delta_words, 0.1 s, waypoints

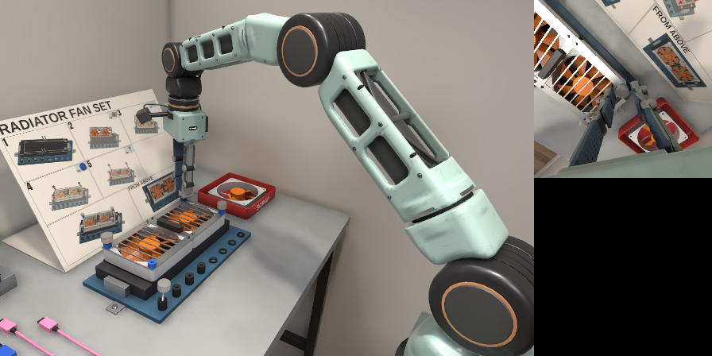R -156 401 795, 0 100 0, -56 0 83, 29. Base. Camera 505, 4 42 91, 100 -9 0

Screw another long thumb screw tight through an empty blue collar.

R left 1 near 1 cw 2 close 21 B499500500
